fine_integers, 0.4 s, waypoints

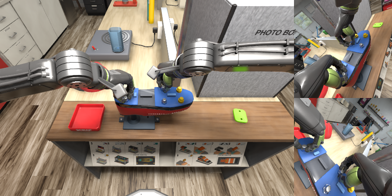R 475 -64 1005, 3 1 -100, 93 36 3, 12, tips 16 34 124, 23 63 125, 6 58 125, -10 40 63, -21 39 57. L 421 75 1008, 2 -2 -100, -83 55 -3, 9, tips 15 -36 123, 23 -59 125, 6 -61 126, -10 -40 62, -21 -40 55. Base. Head 0 50. Camera 99 -1 1392, 64 0 -77, 0 -100 0
47530,-6394,100508,17711,25722,347,1207,1584,3364,12364,2328,6295,12460,631,5847,12472,-984,3989,6304,-2090,3940,5681,42125,7474,100782,-14848,27577,-500,850,1493,-3645,12349,2341,-5883,12507,613,-6107,12555,-979,-4000,6159,-2084,-4005,5532,0,0,0,-9,8724

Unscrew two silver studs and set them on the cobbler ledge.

47713,-6313,100521,9454,29869,523,0,1590,5093,11774,2265,5594,12270,541,5034,12081,-980,3986,5918,-2080,3942,5429,42209,7463,100616,-22353,21839,-337,6,1501,-3939,12243,2341,-5605,12378,625,-5581,12356,-975,-4095,5978,-2093,-4102,5383,-17,-17,2,-4,8722
